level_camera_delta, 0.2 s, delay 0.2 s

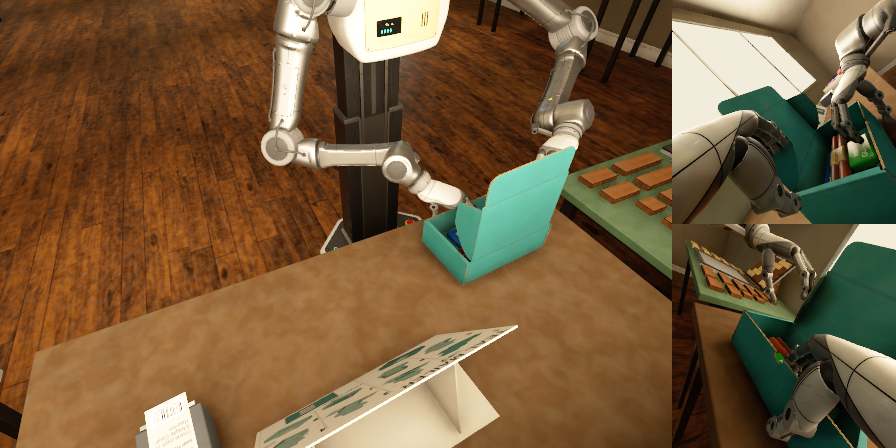R 265 755 761, 27 96 -4, 86 -25 -45, 69, tips 12 8 134, 25 94 135, 6 94 136, -12 94 131. L 459 652 754, -26 78 -57, 54 60 59, 68, tips 12 -8 134, 26 -94 136, 6 -92 135, -11 -94 131. Base. Camera 1595, -5 70 71, 100 8 0

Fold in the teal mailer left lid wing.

R499513500504500504501t500500500i500500500m500501503r499501499 L483498441500500500501t500500500i499500500m500498500r500500500 B500500500
